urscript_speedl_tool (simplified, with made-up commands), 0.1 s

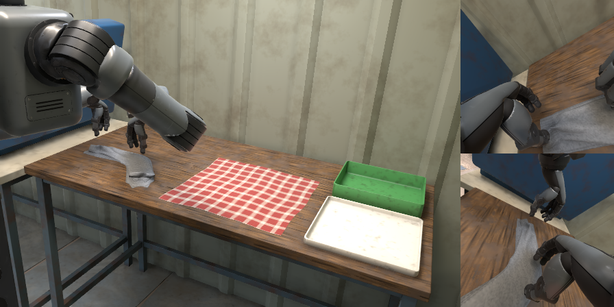R -289 527 1335, 1 100 -2, -62 2 78, 50, tips 17 14 123, 27 80 124, 6 80 124, -16 80 121. L -443 501 1419, -1 100 -2, -8 -2 -100, 46, tips 17 -15 123, 26 -78 124, 6 -78 124, -15 -78 121. Base. Camera 587, 2 37 93, 100 -6 0

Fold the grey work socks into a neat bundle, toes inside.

right: speedl(in_tool([0.003, 0.002, 0.012, 0.00, 0.00, 0.00]), a=5)
right: rq_move(121)
right: set_thumb([0.000, 0.000, 0.000])
right: set_index([0.000, 0.000, 0.000])
right: set_middle([0.000, 0.000, 0.000])
right: set_ring([0.000, 0.000, 0.000])
left: speedl(in_tool([0.000, 0.000, 0.000, 0.00, 0.00, 0.00]), a=5)
left: rq_move(132)
left: set_thumb([0.000, 0.000, 0.000])
left: set_index([0.000, 0.000, 0.000])
left: set_middle([0.000, 0.000, 0.000])
left: set_ring([0.000, 0.000, 0.000])
set_base([0.000, 0.000, 0.00])
